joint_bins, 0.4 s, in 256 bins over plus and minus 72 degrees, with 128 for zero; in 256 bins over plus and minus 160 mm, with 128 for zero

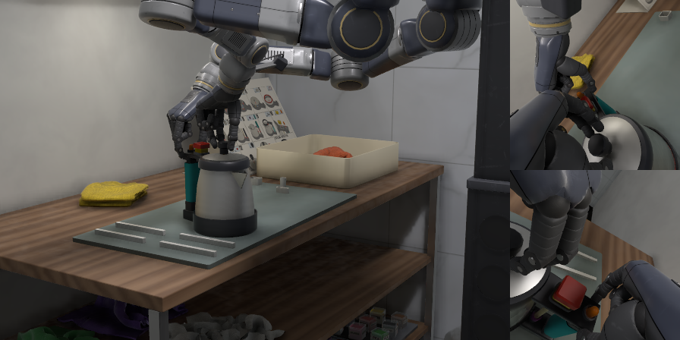R joints 16 72 -72 56 88 -65 -41, 598 0 166, 0 -1 -100, 28 96 -1, 20, tips 16 22 124, 16 71 125, 6 45 63, -10 43 56, -22 41 51. L joints 30 99 -104 108 59 -56 69, 477 35 201, -1 0 -100, -92 39 1, 33, tips 15 -23 124, 23 -71 126, 6 -71 126, -10 -40 66, -21 -39 60. Torso joints 673. Base. Camera -445 1311 456, 54 -82 -20, -83 -55 -1

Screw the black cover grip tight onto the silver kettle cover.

128 128 128 128 128 128 128 13 128 128 128 128 128 128 128 128 128 128 128 128 128 128 128 99 124 130 114 132 71 201 90 128 128 128 128 128 128 128 128 128 128 128 128 128 128 128 129 128 128 128
